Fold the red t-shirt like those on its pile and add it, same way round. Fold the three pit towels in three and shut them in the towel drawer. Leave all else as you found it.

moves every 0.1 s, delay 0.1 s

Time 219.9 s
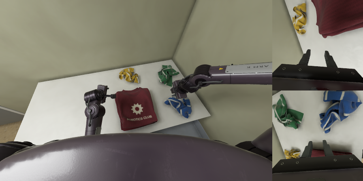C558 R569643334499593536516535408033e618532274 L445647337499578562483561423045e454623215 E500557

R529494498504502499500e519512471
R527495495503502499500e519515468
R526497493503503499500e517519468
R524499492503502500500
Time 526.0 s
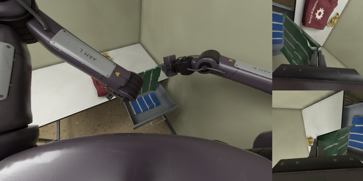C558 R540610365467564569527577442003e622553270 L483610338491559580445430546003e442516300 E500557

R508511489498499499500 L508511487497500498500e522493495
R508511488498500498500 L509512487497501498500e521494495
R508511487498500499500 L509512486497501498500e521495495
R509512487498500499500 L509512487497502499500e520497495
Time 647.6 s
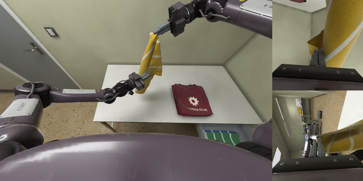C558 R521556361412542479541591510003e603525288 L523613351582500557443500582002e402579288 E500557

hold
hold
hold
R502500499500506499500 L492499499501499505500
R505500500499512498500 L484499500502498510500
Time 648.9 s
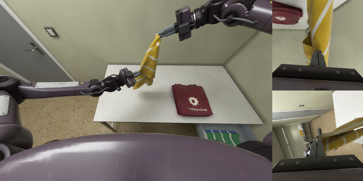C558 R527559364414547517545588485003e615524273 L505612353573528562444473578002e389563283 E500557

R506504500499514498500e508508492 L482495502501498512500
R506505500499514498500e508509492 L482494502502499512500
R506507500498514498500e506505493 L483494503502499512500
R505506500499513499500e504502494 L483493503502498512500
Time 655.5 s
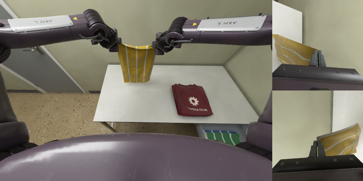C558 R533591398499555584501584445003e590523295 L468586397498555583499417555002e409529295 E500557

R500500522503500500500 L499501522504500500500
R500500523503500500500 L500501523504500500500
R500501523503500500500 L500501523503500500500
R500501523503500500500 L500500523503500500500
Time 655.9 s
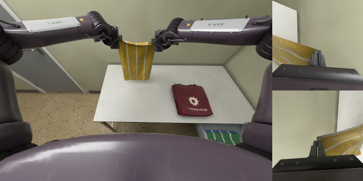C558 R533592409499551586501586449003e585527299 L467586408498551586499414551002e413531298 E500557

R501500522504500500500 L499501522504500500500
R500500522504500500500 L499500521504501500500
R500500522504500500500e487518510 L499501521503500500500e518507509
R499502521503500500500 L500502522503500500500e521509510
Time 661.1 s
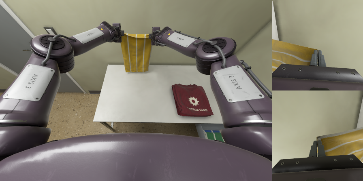C558 R533597442499537593500593463003e562549308 L466592441498538592500408538002e437547307 E500557

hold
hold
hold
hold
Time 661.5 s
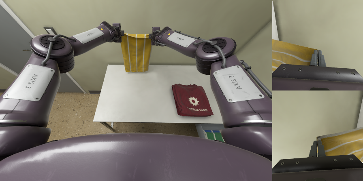C558 R533597442499537593500593463003e562549308 L466592441498538592500408538002e437547307 E500557

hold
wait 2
R501508494499500500500 L499508494
R502517490 L499516491
R502517486498500499500 L499517487499500500500
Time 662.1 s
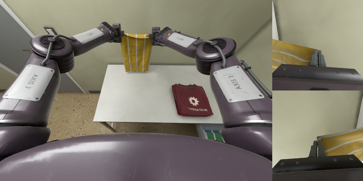C558 R533600441499538592500592462003e563550308 L466595440498538592500408538002e436548307 E500557

R501512483498499499500 L500512484498500500500
R500508480498500500500 L500508479498500500500
R501506477497500500500e509493498 L500506476497500500500
R501505476497500500500 L499505476497500500500e490495498
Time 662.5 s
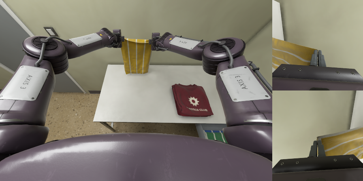C558 R533606434499541591501591459003e570546307 L466600433498541591500409541002e428546305 E500557

R501505477497500500500 L499506476497500500500e491494497
R500506478497500500500 L500507476497500500500
R500506479497500500500 L500506478497500500500
R501508479498500500500 L500508479
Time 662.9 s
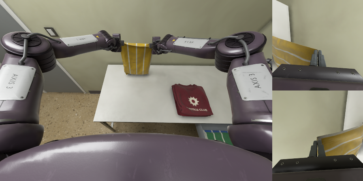C558 R534609425499545589501589455003e577543306 L466603423498545589499411545002e421543304 E500557

R501509480498500500500 L501509479498500500500
R500512481497500500500 L500512480497500500500
R500513482 L499514481
R500515482498500500500 L500515482498500500500
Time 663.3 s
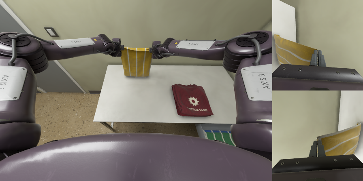C558 R534613417499548588501588452003e581543304 L467608415498548588499412548002e417544302 E500557

R501515482498500500500 L500515482498500500500e499502499
R500514482498500500500e507512498 L501515482498500500500
R500514482498500500500 L500514482498500500500
R501515483498500500500 L500514482498500500500
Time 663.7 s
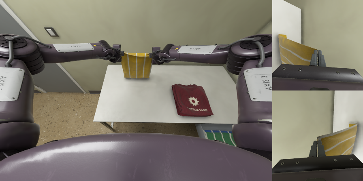C558 R534620409499551586501586449003e586546303 L467615407498551586499414551002e414544301 E500557

R501514483498500500500 L500514482498500500500
R500515482498500500500 L500515482498500500500
R500514482498500500500 L500515482498500500500
R500514483498500500500 L500515482498500500500
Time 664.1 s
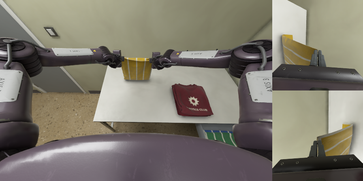C558 R534627402499554584501584446003e588548302 L467622400498553585499415553002e412546300 E500557

R500514483498500500500 L500515482498500500500
R500515483498500500500 L500515482498500500500e501503500
R501515484498500500500 L500515482497500500500
R500515483498500500500 L500515483
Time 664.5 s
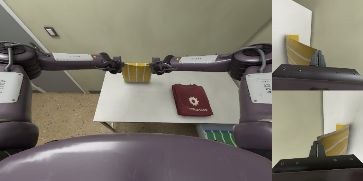C558 R534634396499556583501583444003e590550301 L467629393498556583499417556002e411548300 E500557

R501516483497500500500e499505501 L500516483498500500500
R500516484 L499516484497500500500
R500515484498500500500e502511499 L499516483497500500500
R500516483498500500500e506516497 L500516483498500500500
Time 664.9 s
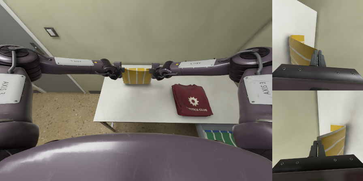C558 R534642389499559581501581441003e591553301 L467637386498559581499419559002e409551299 E500557

R500515484498500500500 L501516483498500500500
R501515484498500500500 L501516483498500500500
R501515484498500500500 L500515483498500500500
R500516483497500500500 L500515483498500500500e503504502
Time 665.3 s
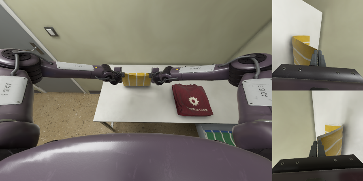C558 R535648382499562579501579438003e593557300 L467644379498562579499421562002e408554299 E500557

R500515484 L499516483497500500500
R500515484498500500500 L500516483
R500515483 L500516483498500500500
R500514483498500500500e501510498 L500515482
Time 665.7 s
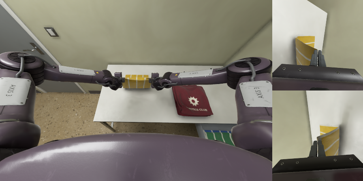C558 R535655376499564577501577436003e593559299 L467650373498564577499423564002e409555299 E500557

R500514482e504515495 L500514482498500500500e498511498
R500514483499500500500 L500514483e495515496
R501514483498500500500 L500515482498500500500
R500514483 L500515482
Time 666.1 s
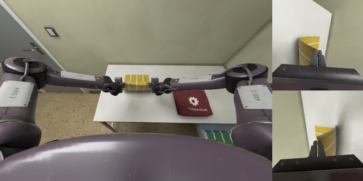C558 R535662368499566575501575434003e595564298 L467658365498566575499425566002e407561298 E500557

R500515482499500500500 L500514483499500500500
R500515483499500500500e500511497 L500515482498500500500
R500514483498500500500e503514494 L500515482e500511498
R501514483 L500515482499500500500e497515495
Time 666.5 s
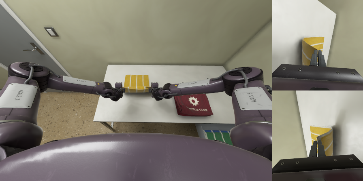C558 R535669361499568573501573432003e596569296 L468665357498568573499427568002e407565297 E500557

R500514483499500500500 L500515482499500500500e498513496
R500514482499500500500 L500514483498501500500
R500514483498500500500e501512495 L500515483
R500515483e503515492 L500515483498500500500e501511498
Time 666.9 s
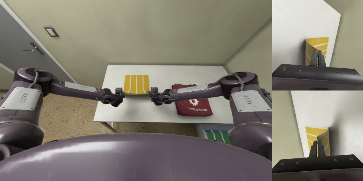C558 R535675355499569572501572431003e595571296 L468671351499569572499428569002e407569296 E500557

R501514483497500500500 L500515482e498515494
R501514483495500500500 L500515482499500499500e499513495
R500514484494500500500 L500515483498500499500
R500514484494500500500 L500515484498500500500e501512496
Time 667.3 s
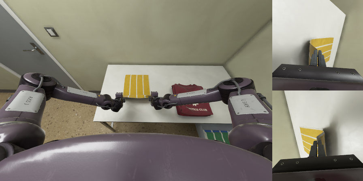C558 R535683347499574567501567426003e596577293 L468679343499571570499430571002e407574294 E500557

R500514484494500500500 L500516483498500500500e500515494
R500514485494500500500 L500516483e501513495
R500514484493500500500 L500515483499500500500e502513495
R501514484493500500500 L500515483498500500500e500514493
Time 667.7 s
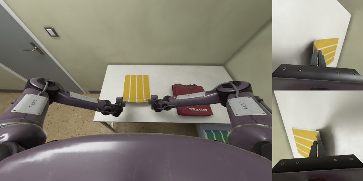C558 R535689340499580560501560420003e596580291 L468686336499573568499432573002e408580292 E500557

R500514484494500500500 L500515483498500500500e500513493
R500514483494500499500 L499515483498500500500e501513493
R500513484493500499500 L500515483e501514492
R500512485492500500500 L500514484498500500500
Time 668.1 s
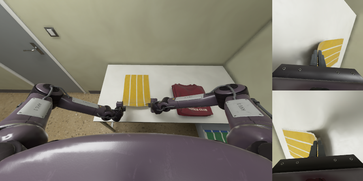C558 R536696334500586552502552414003e595583290 L468693329499575566499434575002e408586289 E500557

R500510487491500500500 L500513484
R500509487491500500500 L500513485498500500500e502510494
R500509486491500500500 L500513485e499513490
R500509486491500500500 L500512485498500500500
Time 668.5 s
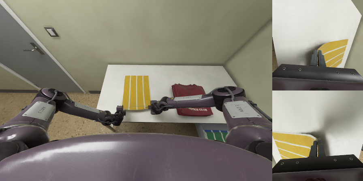C558 R536701328500592540502540408003e595586289 L468699323499577564499436577002e409591286 E500557

R500509486491500500500 L499512485
R500509486491500500500 L500512486498500500500e502510493
R501508487492500500500 L501511486e500511490
R500504492495500500500 L500506491e499507493
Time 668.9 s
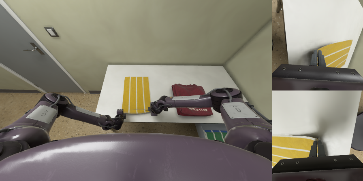C558 R536705322500596527502527404003e593588289 L468705317499578562499438578002e409595283 E500557

Le499503497
L500500499
hold
hold
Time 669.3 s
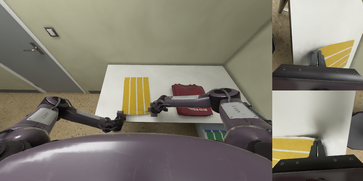C558 R536706321500597524502524403003e593588290 L468706315499578562499438578002e409596282 E500557

hold
R500499500 L500499500
R500499501 L500499501
hold
hold
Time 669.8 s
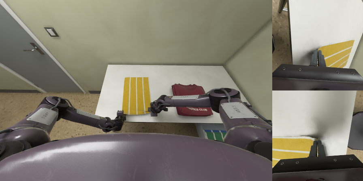C558 R536705322500597524502524403003e593588290 L468706316499578562499438578002e409596282 E500557

hold
R499504497494500500500 L500501497
R498508495489500500500 L501502495499501500500
R499508496489500500500 L500503496
R499506498491500500500 L500503498
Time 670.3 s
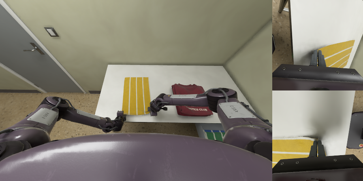C558 R535708321500599514502514401003e589589291 L469707315499579561499439579002e409597282 E500557

R500504500493500500500 L500503498
R500504501496500500500 L500502497
R501505501
R500503500500500500510 L500500498500500500511
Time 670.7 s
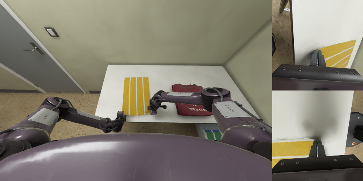C558 R535710321500600505502505400003e585591292 L469708314499579561499439579002e410597282 E500557

R501501496 L500499496
R501500493500500500519 L500498493500500500520
R501500492 L500498493e498502496
R500500493500500500521 L500498495500500500529
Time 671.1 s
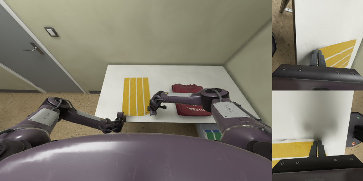C558 R535711320500600505502505400017e586591291 L469708313499579561499439579006e410597281 E500557

R500500493 L500499495
R500500493500500500504 L500499494500500500507e498503496
R500500494 L500499493500500500500
R500499494 L500500492
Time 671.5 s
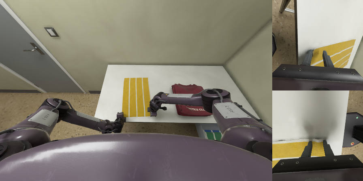C558 R535711317500600505502505400034e587591290 L468707311499579562499438579033e409598280 E500557

R500498494 L501499492
R500496495 L501498492e497503495
R501492495 L500494493e494502494
R500486495501500500503 L499491494499500500503e491498494
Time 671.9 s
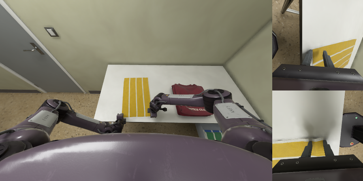C558 R535710315500600505502505400034e589590290 L469707308499579561499439579034e408599279 E500557

R500481497 L500485498494500500500
R500477502 L501480501489500500500
R500474509e504486507 L501476507487500499500
R500474513 L500477511488500500500
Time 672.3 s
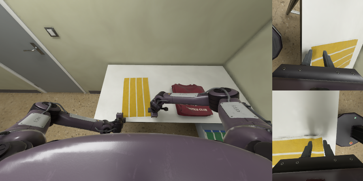C558 R535701315500600506502506400037e592585291 L469700308499586552499448586034e398595273 E500557

R500483509 L498484509493500500500
L499494502497500500500
hold
L500500499
